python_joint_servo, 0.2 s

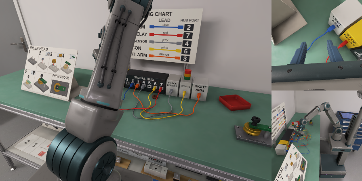R joints 14 34 47 95 -11 29 -25, 629 283 183, 34 48 -81, 81 -58 0, 45. Torso joints 482. Base. Camera -127 -187 468, 84 30 -46, 32 -95 -2
arm.servo_j([0.239, 0.599, 0.827, 1.656, -0.198, 0.499, -0.431])
arm.gripper.move(0.045)
torso.move(0.482)
base.move(0.000, 0.000, 0.000)

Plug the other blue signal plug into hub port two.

arm.servo_j([0.287, 0.651, 0.952, 1.606, -0.183, 0.582, -0.577])
base.move(0.000, 0.000, -0.001)
